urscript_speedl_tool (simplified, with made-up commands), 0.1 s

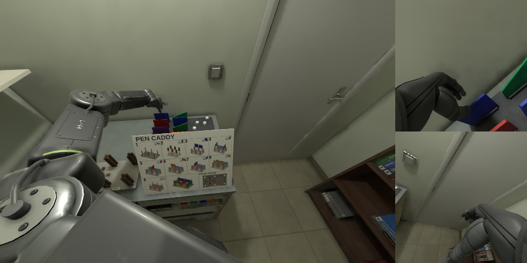R 428 112 252, 0 100 0, 39 0 92, 81, tips 13 -10 103, 18 89 104, 3 90 105, -11 90 102, -24 88 86. L -239 547 665, -1 100 10, 8 10 -99, 20, tips 13 -23 104, 18 -55 105, 3 -56 105, -10 -57 102, -23 -58 92. Base. Head 23 49. Camera 675, 0 75 66, 100 0 0

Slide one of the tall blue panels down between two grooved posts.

right: speedl(in_tool([0.000, 0.000, 0.000, 0.00, 0.00, 0.00]), a=5)
right: rq_move(0)
right: set_thumb([0.000, 0.000, 0.000])
right: set_index([0.000, 0.000, 0.000])
right: set_middle([0.000, 0.000, 0.000])
right: set_ring([0.000, 0.000, 0.000])
right: set_little([0.000, 0.000, 0.000])
left: speedl(in_tool([-0.004, 0.002, 0.011, 0.00, 0.00, 0.00]), a=5)
left: rq_move(192)
left: set_thumb([0.000, 0.000, 0.000])
left: set_index([0.000, 0.000, 0.000])
left: set_middle([0.000, 0.000, 0.000])
left: set_ring([0.000, 0.000, 0.000])
left: set_little([0.000, 0.000, 0.000])
set_base([0.000, 0.000, 0.00])
set_head([0.00, 0.00])
